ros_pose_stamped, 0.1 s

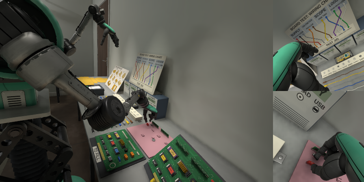R 589 -80 42, -1 -1 -100, 99 -14 -1, 7, tips 15 31 124, 15 62 125, 7 44 74, -10 40 66, -21 39 59. L 450 264 498, 0 0 -100, -100 0 0, 96, tips 15 12 123, 21 -106 124, 4 -106 125, -13 -107 122, -28 -104 102. Base. Camera 79 -610 478, 56 77 -31, 82 -57 9
right_pose: {position: {x: 0.5891, y: -0.0797, z: 0.0421}, orientation: {x: 0.754, y: 0.657, z: -0.010, w: 0.001}}
right_gripper: {position: 0.0069}
right_thumb: {thumb_x: 0.0147, thumb_y: 0.0310, thumb_z: 0.1244}
right_index: {index_x: 0.0153, index_y: 0.0619, index_z: 0.1255}
right_middle: {middle_x: 0.0067, middle_y: 0.0439, middle_z: 0.0743}
right_ring: {ring_x: -0.0097, ring_y: 0.0405, ring_z: 0.0657}
right_little: {little_x: -0.0214, little_y: 0.0390, little_z: 0.0593}
left_pose: {position: {x: 0.4504, y: 0.2641, z: 0.4984}, orientation: {x: 0.707, y: -0.707, z: -0.001, w: 0.002}}
left_gripper: {position: 0.0960}
left_thumb: {thumb_x: 0.0150, thumb_y: 0.0120, thumb_z: 0.1231}
left_index: {index_x: 0.0211, index_y: -0.1057, index_z: 0.1242}
left_middle: {middle_x: 0.0040, middle_y: -0.1062, middle_z: 0.1253}
left_ring: {ring_x: -0.0125, ring_y: -0.1069, ring_z: 0.1215}
left_little: {little_x: -0.0281, little_y: -0.1044, little_z: 0.1022}
base: {forward: 0.0000, left: 0.0000, turn_left: 0.000}

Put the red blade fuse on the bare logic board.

right_pose: {position: {x: 0.5888, y: -0.0797, z: 0.0356}, orientation: {x: 0.750, y: 0.662, z: -0.006, w: 0.003}}
right_gripper: {position: 0.0071}
right_thumb: {thumb_x: 0.0145, thumb_y: 0.0317, thumb_z: 0.1243}
right_index: {index_x: 0.0153, index_y: 0.0630, index_z: 0.1259}
right_middle: {middle_x: 0.0066, middle_y: 0.0439, middle_z: 0.0740}
right_ring: {ring_x: -0.0098, ring_y: 0.0404, ring_z: 0.0654}
right_little: {little_x: -0.0210, little_y: 0.0391, little_z: 0.0589}
left_pose: {position: {x: 0.4505, y: 0.2640, z: 0.4983}, orientation: {x: 0.707, y: -0.707, z: -0.001, w: 0.002}}
